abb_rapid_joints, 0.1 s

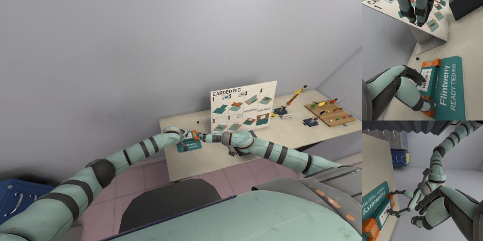R joints -5 61 -31 117 -51 17 36, 360 -206 137, 74 27 -61, -4 93 36, 11, tips 12 17 104, 19 41 105, 4 41 104. L joints 46 5 -68 71 37 -59 51, 415 -129 33, 1 0 -100, -71 70 -1, 48, tips 13 -9 104, 17 -70 105, 3 -69 105. Torso joints 359. Base. Head -15 51. Camera 78 -21 682, 58 -16 -80, -26 -97 1
T_ROB_R: MoveAbsJ [-4.9,60.9,-31.5,116.6,-50.5,16.6,36.5], vmax, fine, tool0;
T_ROB_R: g_MoveTo 11.3;
T_ROB_R: Set_thumb [12.3,17.3,104.4];
T_ROB_R: Set_index [18.7,41.2,104.9];
T_ROB_R: Set_middle [4.3,41.2,104.5];
T_ROB_L: MoveAbsJ [45.9,4.5,-68.3,71.0,37.4,-58.6,50.5], vmax, fine, tool0;
T_ROB_L: g_MoveTo 48.3;
T_ROB_L: Set_thumb [12.7,-8.8,104.4];
T_ROB_L: Set_index [17.2,-70.4,104.9];
T_ROB_L: Set_middle [2.9,-69.2,104.8];
Set_torso [358.6];
Set_base [0.0,0.0,0.0];
Set_head [-14.9,51.1];

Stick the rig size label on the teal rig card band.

T_ROB_R: MoveAbsJ [-5.0,61.0,-31.4,116.7,-50.5,16.5,36.5], vmax, fine, tool0;
T_ROB_R: g_MoveTo 11.4;
T_ROB_R: Set_thumb [12.1,16.8,104.4];
T_ROB_R: Set_index [18.8,41.5,105.0];
T_ROB_R: Set_middle [4.3,40.9,104.5];
T_ROB_L: MoveAbsJ [46.4,3.8,-68.0,71.1,38.1,-60.0,50.7], vmax, fine, tool0;
T_ROB_L: g_MoveTo 48.2;
T_ROB_L: Set_thumb [12.8,-9.0,104.6];
T_ROB_L: Set_index [18.2,-69.4,105.9];
T_ROB_L: Set_middle [3.9,-70.1,105.7];
Set_base [0.1,0.2,0.0];
